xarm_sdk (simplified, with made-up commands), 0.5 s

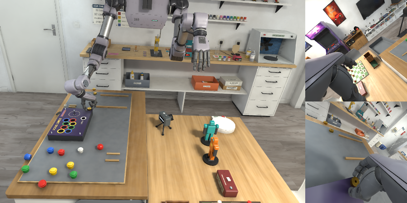R 390 -347 950, 1 1 -100, -73 68 0, 30, tips 15 24 125, 22 69 125, 5 69 125, -11 40 66, -27 38 59. L 590 256 1362, 0 0 -100, -100 0 0, 96, tips 15 12 123, 26 -105 124, 5 -106 125, -16 -106 122, -40 -102 103. Base. Camera 1650 3 1723, -87 5 -48, 1 100 7
right.set_servo_cartesian([390.3, -346.6, 949.8, -179.8, 0.8, -132.8])
right.set_gripper_position(264)
right.move_thumb(15.0, 24.4, 124.7)
right.move_index(22.5, 69.3, 124.8)
right.move_middle(5.0, 69.2, 124.9)
right.move_ring(-11.3, 40.3, 65.6)
right.move_little(-27.1, 37.9, 59.2)
left.set_servo_cartesian([589.5, 255.5, 1362.3, -180.0, 0.1, -90.0])
left.set_gripper_position(850)
left.move_thumb(15.0, 12.0, 123.1)
left.move_index(25.9, -105.4, 124.4)
left.move_middle(5.0, -106.2, 125.3)
left.move_ring(-16.1, -106.3, 121.7)
left.move_little(-39.7, -102.0, 103.2)
base.move(0.0, 0.0, 0.0)

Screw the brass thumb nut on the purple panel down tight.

right.set_servo_cartesian([391.2, -345.2, 951.3, -180.0, 0.1, -110.1])
right.set_gripper_position(265)
right.move_index(22.4, 69.3, 124.8)
right.move_middle(5.0, 68.4, 124.9)
right.move_ring(-11.5, 40.4, 65.5)
right.move_little(-27.3, 37.8, 58.7)
left.set_servo_cartesian([589.4, 255.6, 1362.3, -180.0, 0.0, -90.0])
base.move(0.1, -0.1, 0.0)
